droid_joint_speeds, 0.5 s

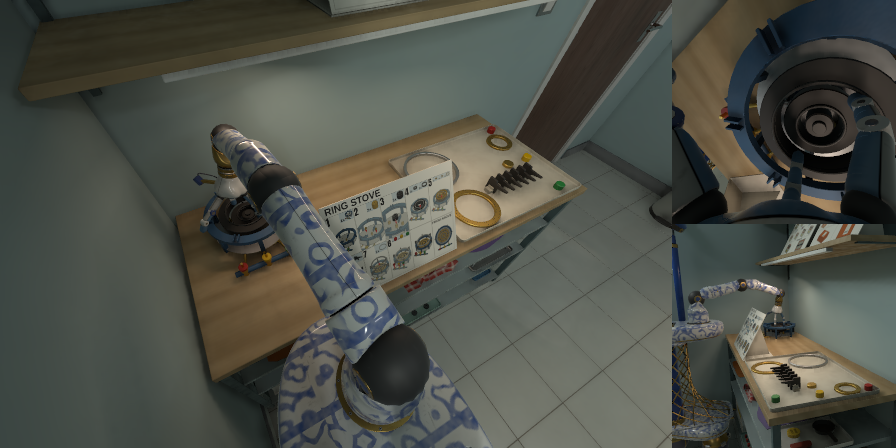R joints -9 70 -4 40 19 78 61, 662 143 907, -16 24 -96, 50 -82 -28, 142, tips 0 -109 127, 57 57 146, -55 57 146. Torso joints 582. Base. Camera 8 117 1600, 55 -28 -79, -46 -89 0

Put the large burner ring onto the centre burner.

[0.00, 0.04, 0.00, 0.00, 0.00, -0.04, -0.01, 0.00, 0.000, 0.000, 0.000, 0.000, 0.000, 0.000, 0.000, 0.000, 0.000, 0.000, 0.000, 0.000, 0.000]
